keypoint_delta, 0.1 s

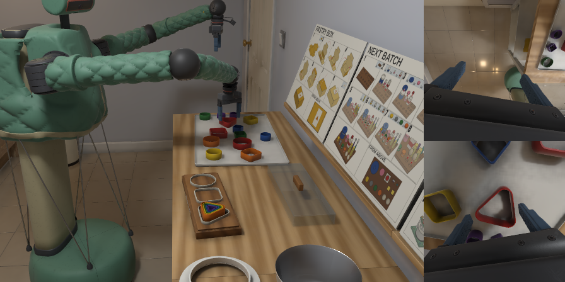R 86 661 1942, 0 100 -1, -87 0 -50, 93. L 31 390 2332, 0 100 0, -14 0 -99, 110. Base. Camera 704, 0 38 93, 100 0 0

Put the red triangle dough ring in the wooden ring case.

R500512499 L500500499 B500500500
